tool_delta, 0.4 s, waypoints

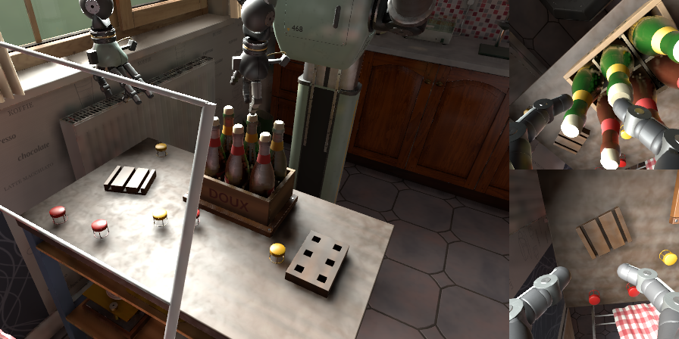R -362 433 958, 4 100 -2, 88 -5 -47, 45, tips 0 -32 145, 23 103 129, 0 31 146, -23 102 129. L 7 422 913, -4 99 11, 28 12 -95, 38, tips 0 28 143, 23 -102 129, 0 -28 146, -23 -102 129. Base. Camera 702, 3 57 82, 100 -5 0

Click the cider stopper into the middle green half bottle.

R499500500500500500501t500500500i500500499m500500500r500500500 L501500506502501500511t500510503i500500500m500496500r500500500 B500500500
